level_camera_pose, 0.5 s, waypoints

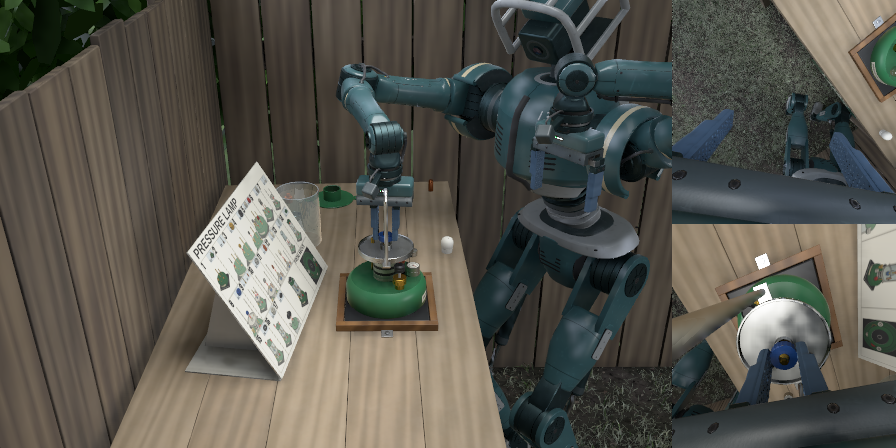R 73 710 1352, 0 100 0, -99 0 17, 28. L 372 550 1175, 0 100 0, -55 0 83, 110. Base. Camera 881, -2 45 89, 100 4 0
R518678588500600500401500517028 L593637544500600500445500583110 B500500500

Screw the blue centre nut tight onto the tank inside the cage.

R518679588500600500401500517017
